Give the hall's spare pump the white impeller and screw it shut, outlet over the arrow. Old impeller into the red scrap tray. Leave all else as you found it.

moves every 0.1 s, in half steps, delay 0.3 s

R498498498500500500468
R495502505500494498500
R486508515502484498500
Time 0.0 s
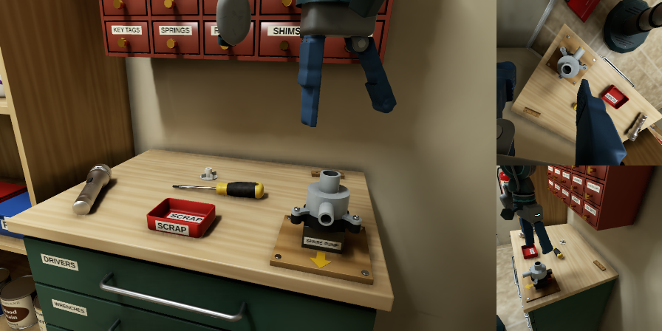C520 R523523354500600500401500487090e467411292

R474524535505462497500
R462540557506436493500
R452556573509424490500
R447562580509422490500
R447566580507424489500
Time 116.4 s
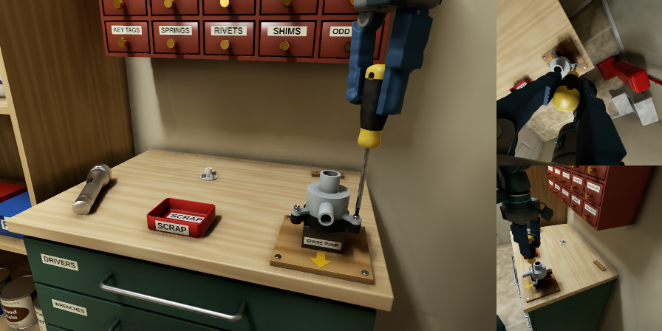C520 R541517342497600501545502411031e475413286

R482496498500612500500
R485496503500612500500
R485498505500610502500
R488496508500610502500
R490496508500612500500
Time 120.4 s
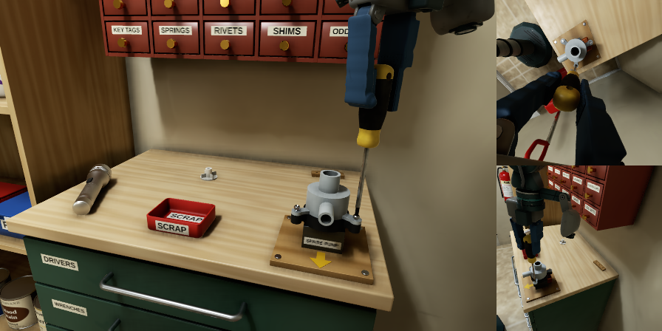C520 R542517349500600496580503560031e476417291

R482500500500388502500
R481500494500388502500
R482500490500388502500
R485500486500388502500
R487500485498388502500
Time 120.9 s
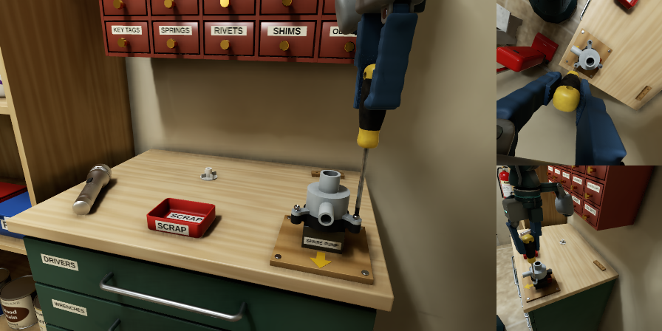C520 R539517350503600498490502600031e473414291

R489500483498388502500
R492500482498388502500
R494500480498388502500
R498500481498388500500
R501500480498390500500
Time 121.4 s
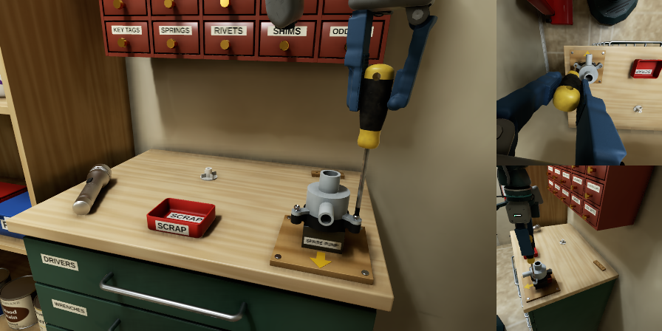C520 R536516347503600502410502543031e470411287

R504500482496390499500
R508500483496388499500
R511500486496388499500
R513500489498388498500
R514500491498388498500
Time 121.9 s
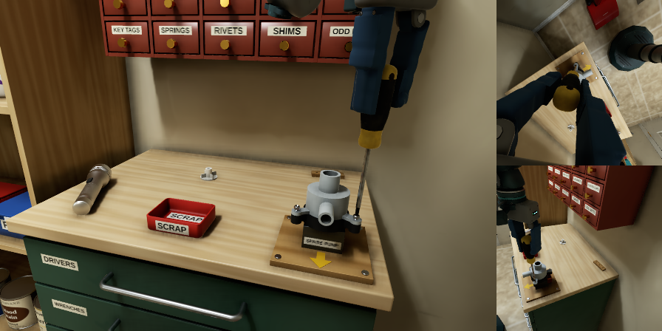C520 R537516343500600504423502437031e471410285

R513500495498388498500
R515500499498392498500
R508500500501410496500
R504500499501432496500
R500500498500462498500
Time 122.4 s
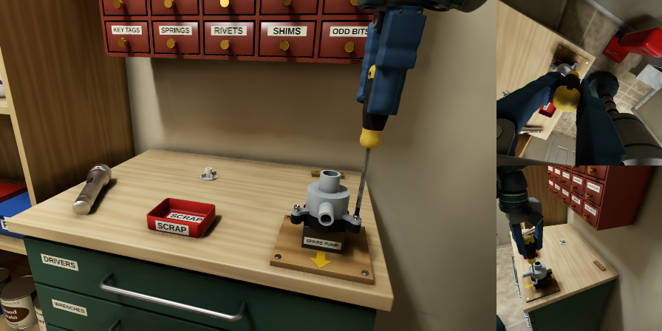C520 R540516342497600502504502400031e474412285

R500500498500486500500
R498500498
hold
hold
hold
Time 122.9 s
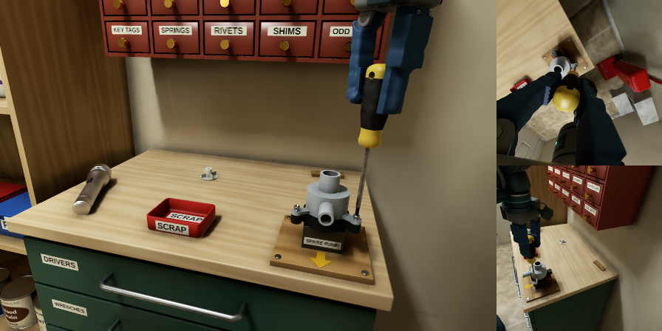C520 R541516342497600501545502411031e475413286

R497492497
R497484497500508500500
R491484496500546500500
R487490495500588500500
R482496496500608500500
R484496498500610500500
R485496503500612500500
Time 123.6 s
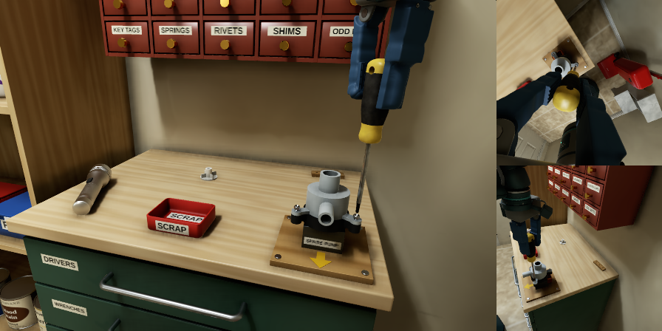C520 R540515342497600501524502403031e474412285

R485496505500612502500
R486496507500610502500
R490496508500610500500
R492496508500612500500
R493496511502612500500
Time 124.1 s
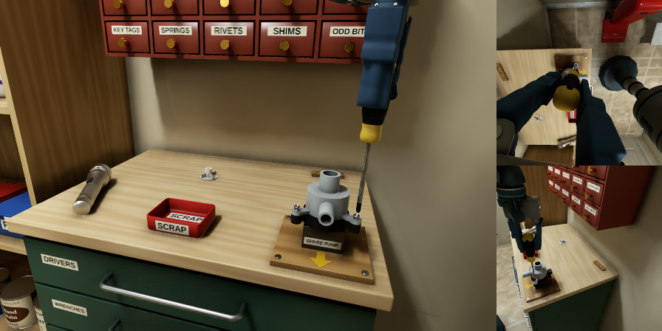C520 R537515343500600503430502429031e471410285

R497496512502612500500
R501498513500612500500
R504498511500612500500
R506498510500612500500
R508496508500612498500
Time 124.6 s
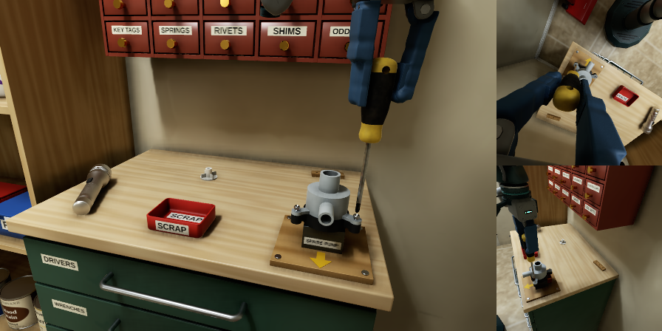C520 R536515346502600502401502513031e470410286

R509496504500612498500
R512496503500612498500
R513496499500612500500
R513496497500612500500
R512496494500612498500
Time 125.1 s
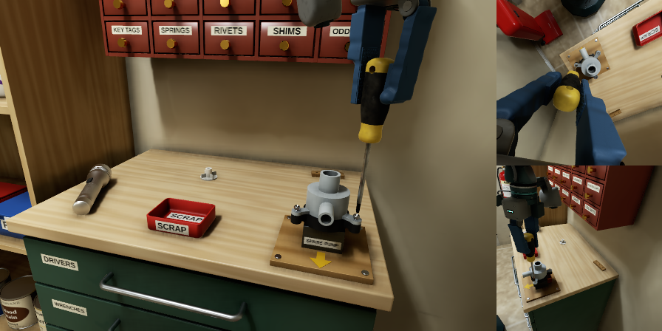C520 R538515349503600499460502592031e472413289

R510496492500612498500
R509496488500610500500
R507498485500610500500
R506498485498608500500
R503496486498592500500
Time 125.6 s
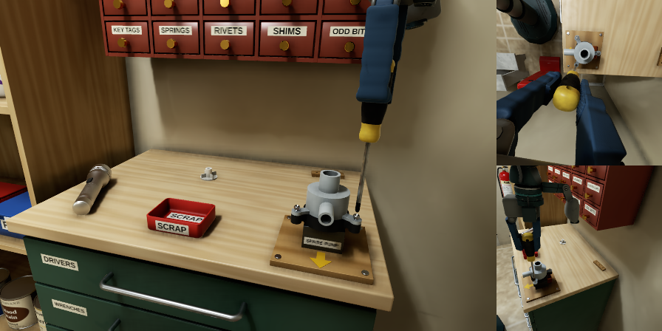C520 R541515349501600497558502582031e475415290

R500496490500570500500
R497496493500538500500
R497496495
R498496498500502500500
hold
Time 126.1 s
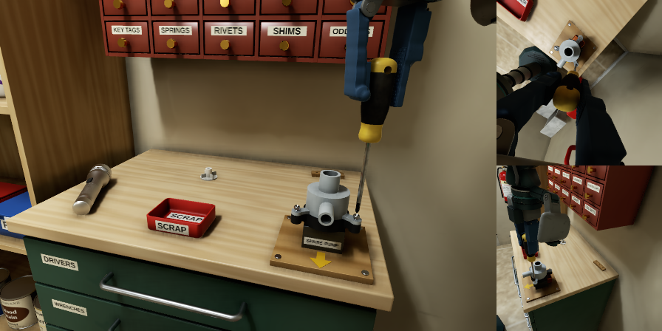C520 R543515346498600498600502508031e476416289

hold
hold
R497498497
R498502498
R498506498
R498508500500494500500
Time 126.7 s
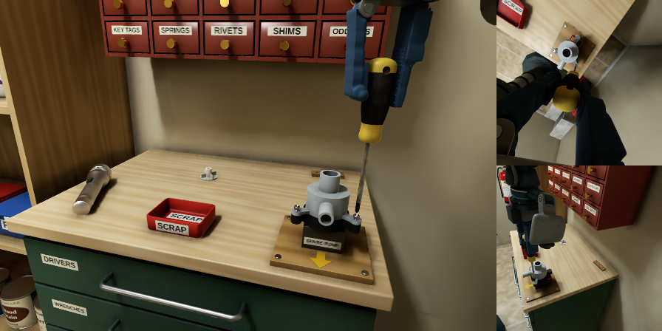C520 R543515346498600498600502502031e477416289

R495504505500456500500
R493502513500414500500
R491502514502390500500
R487500511502386500500
R484500509504388501500
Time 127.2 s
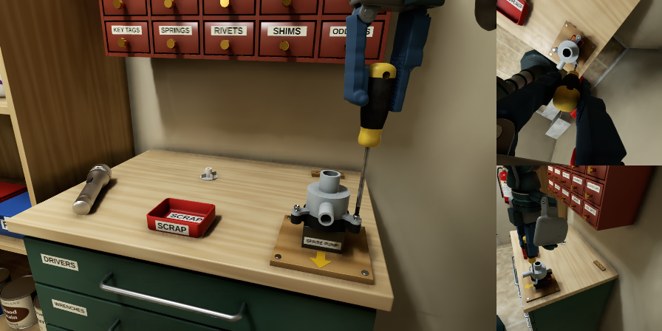C520 R543516346498600497599502514031e477417290

R482500506502388500500
R481500502502388502500
R482500498502388502500
R481500494502388502500
R481500492502388502500
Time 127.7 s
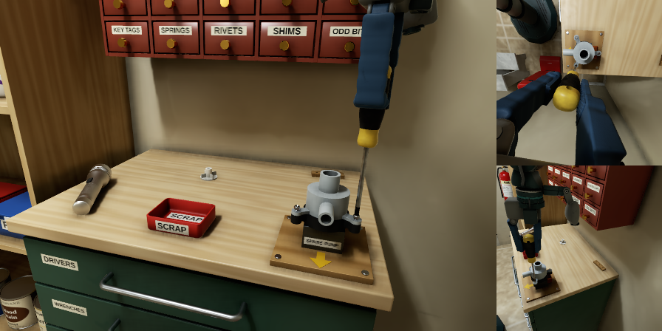C520 R541516350502600496540502591031e474416292

R482500488500388502500
R485500486500388502500
R488500483500388502500
R492500482498388502500
R494500480498388502500
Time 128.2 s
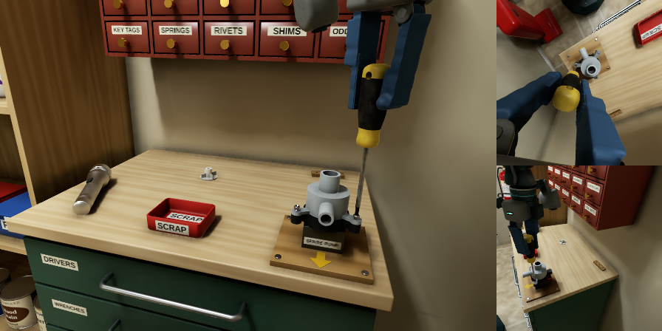C520 R537516349504600500442502582031e471412289

R498500481498388502500
R503500480498390502500
R504500481498390500500
R508500483498388500500
R509500486498388498500
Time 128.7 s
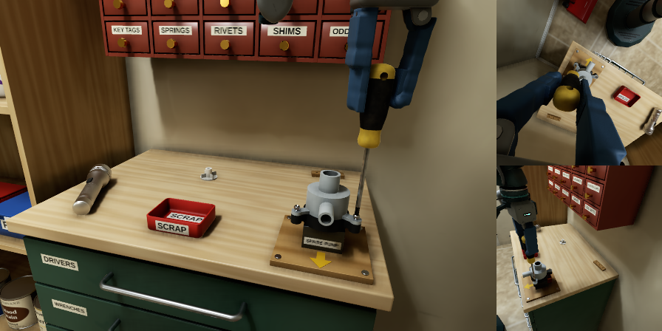C520 R535516345502600504400502493031e470410286

R513500489498388498500
R514500491498388498500
R515500495498388498500
R515500497499392496500
R508500500501410496500
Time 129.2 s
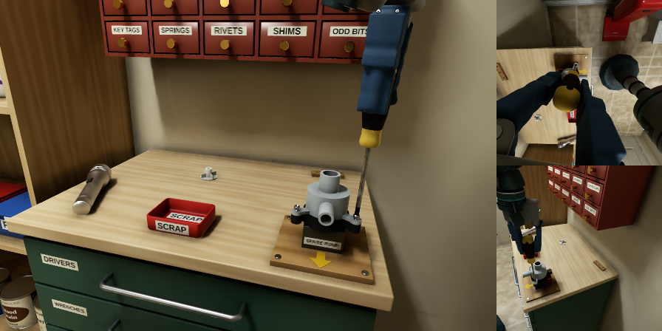C520 R538516342498600504454502411031e472411284

R504500499501432496500
R500500498500462498500
hold
R498500498500498500500
hold
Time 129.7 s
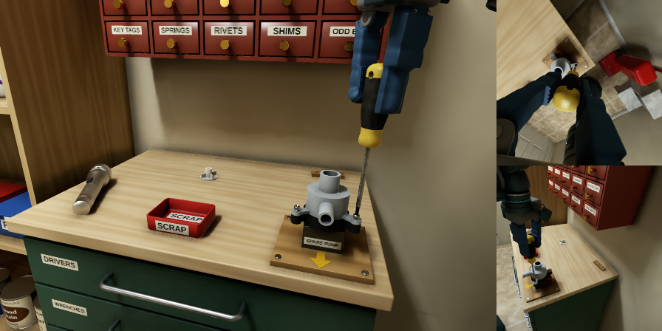C520 R541516342497600501542502409031e475413286

hold
hold
R498492498
R497484497500510500500
R491484496500548500500
R485490493500588500500
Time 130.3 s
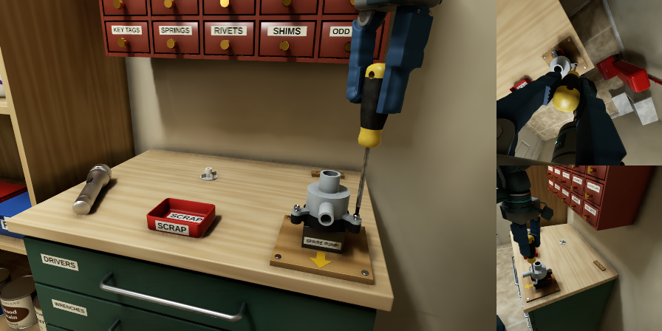C520 R541516342497600501545502411031e475413286

R483496494500608500500
R482496498500610500500
R483496502500610502500
R484496507500610502500
R488498509500612500500
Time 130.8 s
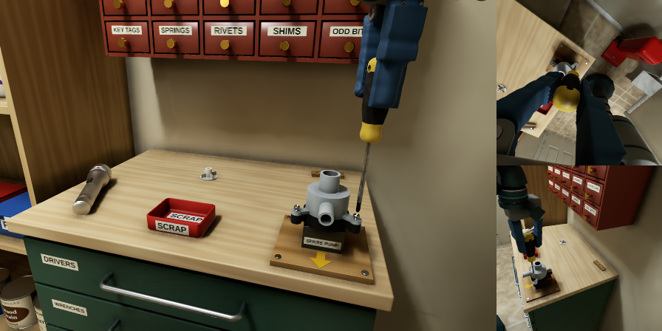C520 R539515342498600502483502402031e472410284

R488496509500612500500
R491496510502612500500
R495496511502610500500
R497498512500610500500
R499496512500612500500
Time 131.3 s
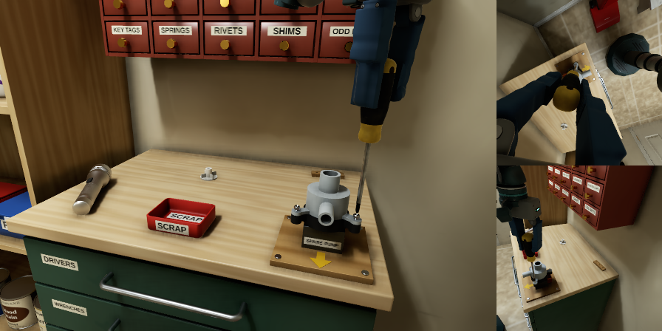C520 R536515344501600503407502463031e470409285

R503496513500612500500
R508496510500612500500
R511498507500612498500
R511496505500612498500
R512496503500612498500
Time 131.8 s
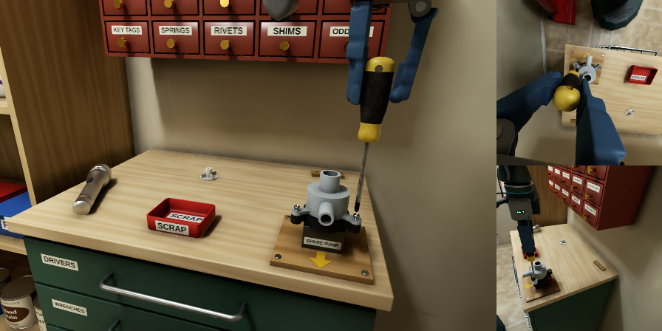C520 R536514348503600501414502551031e470411287

R512496501500612498500
R513498497500612498500
R512496494500612500500
R510496490500612500500
R511496488500612498500
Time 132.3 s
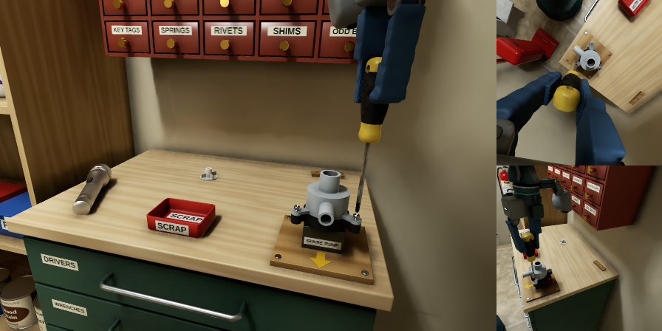C520 R539515350503600498500502600031e473414290

R507496485500612498500
R506496485500608500500
R501496486500590500500
R501498488498568500500
R498496491498538500500
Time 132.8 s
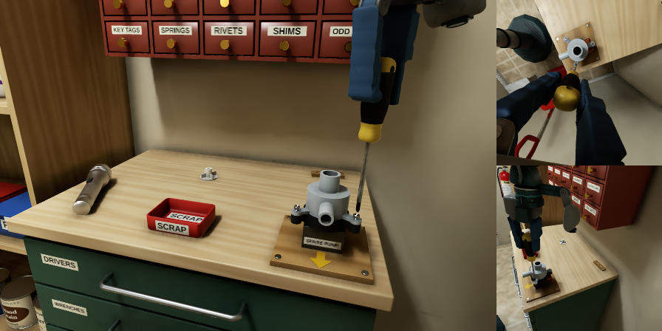C520 R543515348500600497586502552031e476416290

R499496496500514500500
hold
hold
R497496497500500500500
hold
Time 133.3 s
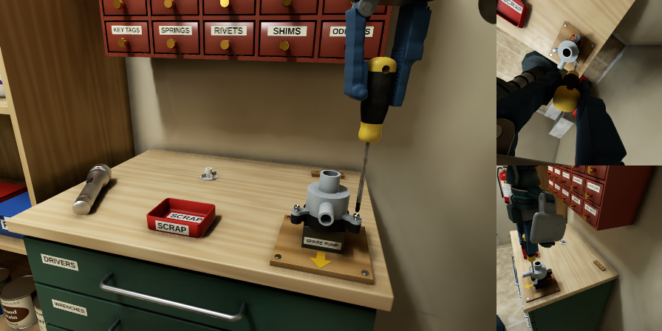C520 R543515346498600497600502502031e476416289

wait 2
R498500498
R498504498
R498508498
R498508498500494500500
R497504505502456500500
R493502513502414500500
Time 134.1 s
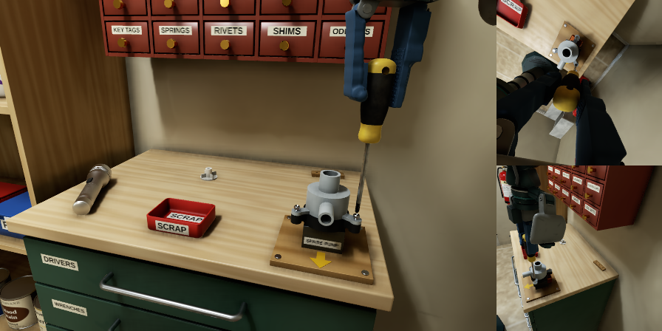C520 R543515346498600497600502502031e476416290

R490502516500392500500
R487502513502388500500
R484500509504386501500
R481500504504386501500
R481502502503388503500
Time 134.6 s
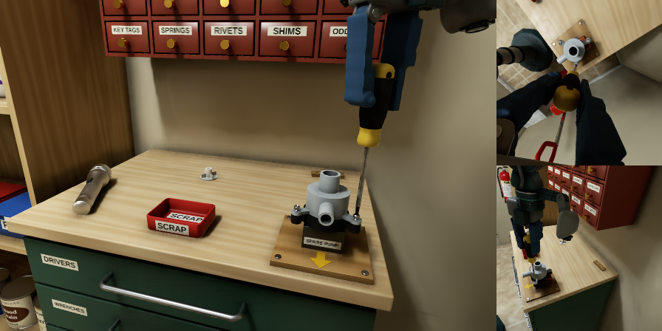C520 R542516349500600495580503559031e476417292

R480502497502388502500
R481502494502388502500
R479502491500388502500
R482502488500388502500
R485502486500388502500
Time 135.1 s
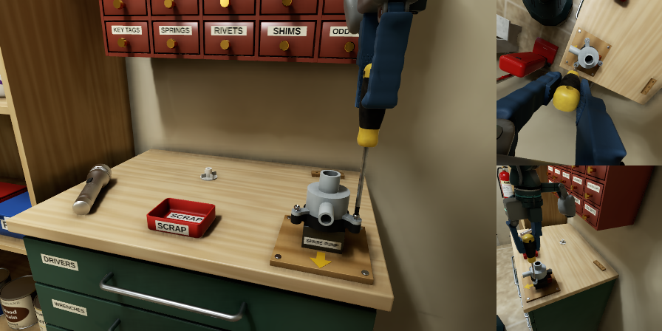C520 R539516350504600498501502600031e473414291

R488502483500388502500
R490502481498388502500
R494502480498388502500
R497502479498388502500
R501502478498386502500
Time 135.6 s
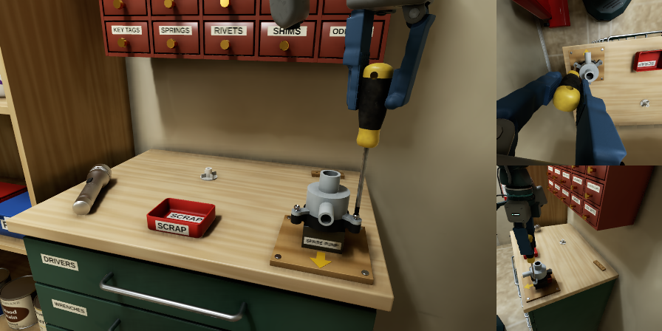C520 R536516347504600502415502553031e470411287

R504502481498386500500
R508502483498388500500
R509502486498388500500
R513502489498388500500
R514502491498388498500
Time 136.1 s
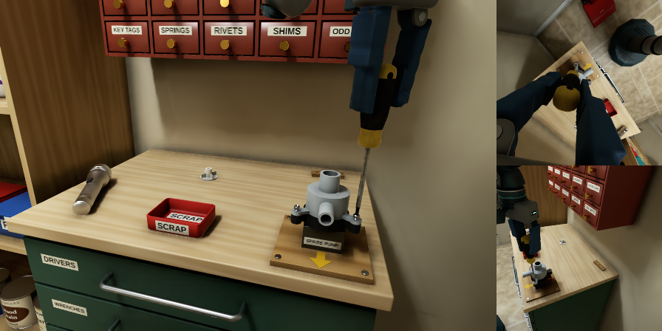C520 R536516343500600504411502454031e471410285

R513502495500388498500
R513502497500392498500
R510502500500408498500
R504502501500430498500
R500502500500460498500
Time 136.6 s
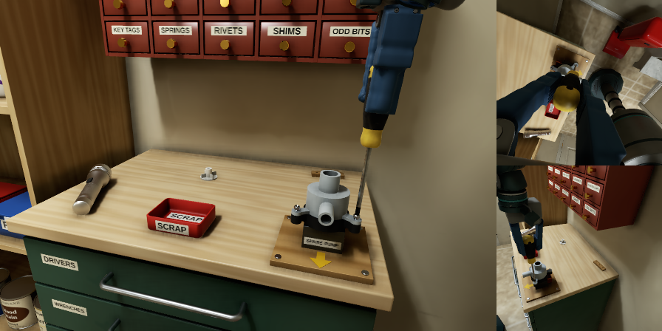C520 R540516342497600502493502400031e474412285

R497502497
hold
hold
hold
R497492497
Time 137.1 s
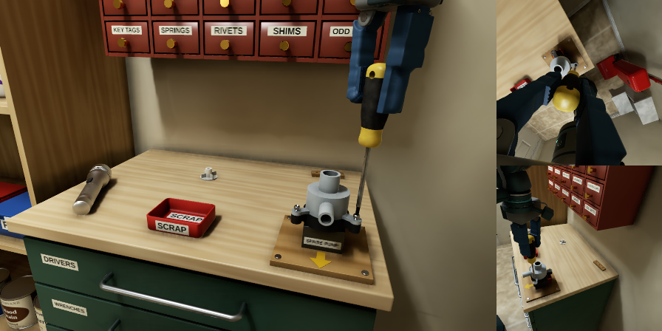C520 R541516342497600500544502410031e475414286

R497482497
R497470497500502500500
R496460499502506502507
R490436510508520510500
R482418525512536519500
R468438550516552528500
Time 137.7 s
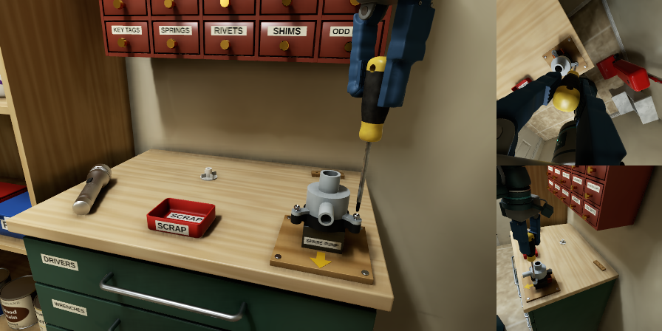C520 R541514342497600500544502410031e474413286

R456480576516560537500
R448528593514558538500
R447560597510552535500
R446574592507548532500
R447576588505544532500
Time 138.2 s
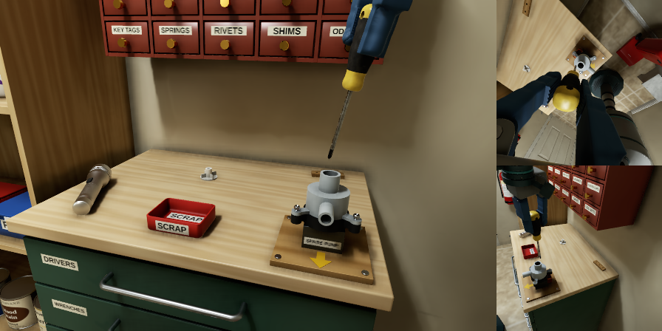C520 R534501355478596517502518402031e477415287

R449578589505544534500
R448578591504546536500
R451578589502548537500
R452578585500546537500
R460578569500536529500
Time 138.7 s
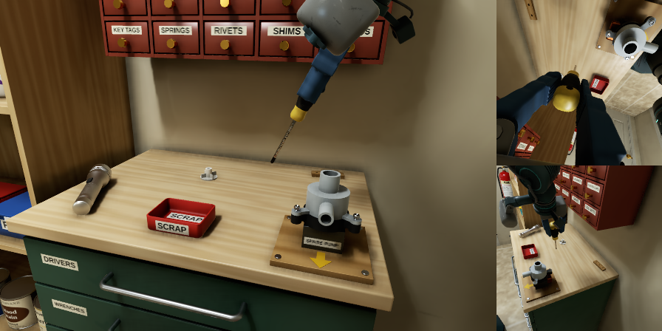C520 R521521380461586533456515411031e482428299

R472576549500522516500
R492562517496510501500
R510552490487504487500
R522544474479500475500
R526548469475498468500
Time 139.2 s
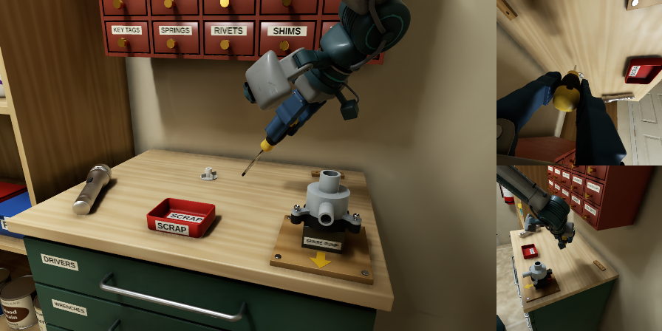C520 R512540397454576545431501428031e485441308

R525550471473500465500
R523554472471500465500
R520554476471502465500
R517554479473502465500
R512552482475502466500
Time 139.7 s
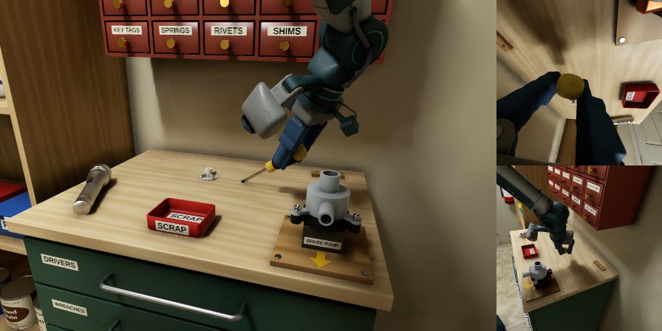C520 R517553392471590532430502429032e483443311

R510548484477502468500
R507538489482502473500
R504528493486504480500
R501516496491502486500
R499510496494500490500
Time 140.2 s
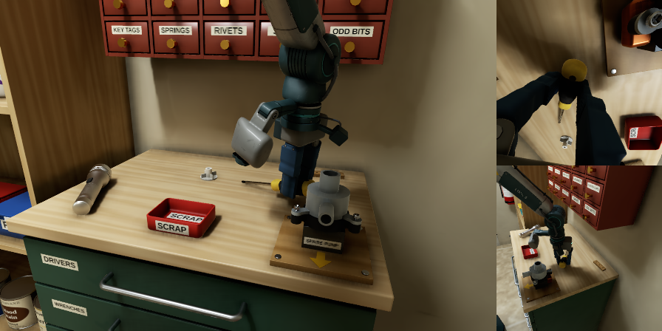C520 R522568388501600509430507429032e476447319

R499504496495500495500
R499500496497500497513
R498498498
R498498498500500500500
hold
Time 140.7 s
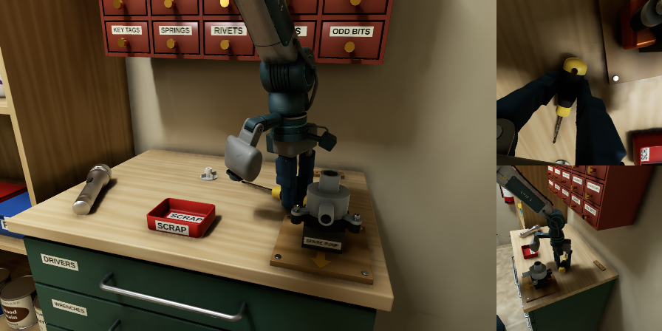C520 R523572387510599503430509430032e474449322

R498494498
R495484495
R493470494
R493462494
R495460497
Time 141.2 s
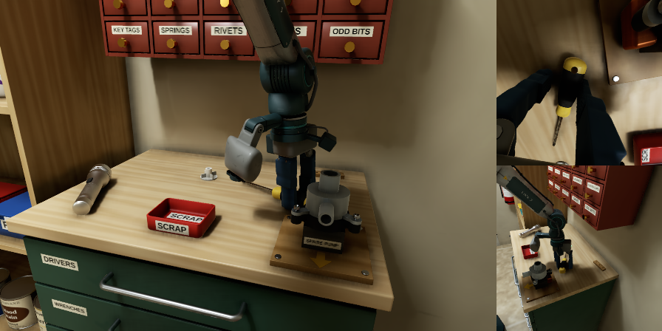C520 R523572387510599502430509429045e474449322

R497474497
hold
R498498498
R498496498
R499492496500502500510
